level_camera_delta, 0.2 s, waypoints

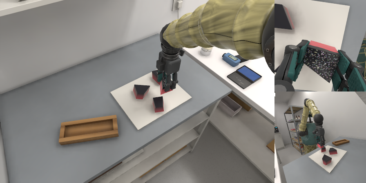R 116 579 540, 1 100 0, 41 0 -91, 54. Camera 1568, -2 76 64, 100 2 0

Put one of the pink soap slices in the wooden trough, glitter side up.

R454499480499464501490
